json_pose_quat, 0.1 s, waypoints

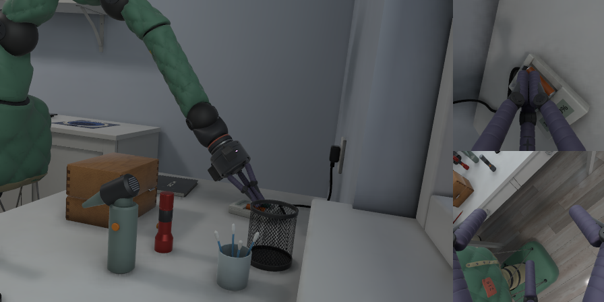R 468 -69 303, 21 77 -60, 97 -25 3, 102. L 42 872 41, 20 69 -70, 73 -58 -37, 2. Camera 868 993 289, -96 -24 -17, -26 96 9
{"right": {"position": [0.468, -0.069, 0.303], "rotation": [0.263, -0.704, -0.554, -0.359], "gripper": 0.102}, "left": {"position": [0.042, 0.872, 0.041], "rotation": [0.308, -0.856, -0.341, -0.238], "gripper": 0.002}}

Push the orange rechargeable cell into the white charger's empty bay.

{"left": {"position": [0.042, 0.872, 0.035], "rotation": [0.306, -0.856, -0.343, -0.237], "gripper": 0.000}}
